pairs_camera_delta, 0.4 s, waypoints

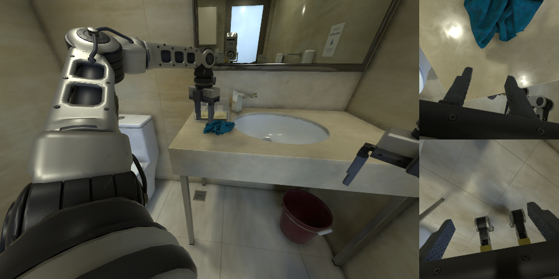R 334 109 264, 0 86 51, 61 40 -68, 110. L -21 -84 572, 0 87 50, 80 30 -52, 50. Camera 1105, 0 -86 -51

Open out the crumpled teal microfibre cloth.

R: position x=+0 y=+0 z=+0 rotation rx=+0.0 ry=+0.0 rz=+0.0 | L: position x=+1 y=-1 z=+44 rotation rx=+0.5 ry=-3.8 rz=-2.2 grip=-5
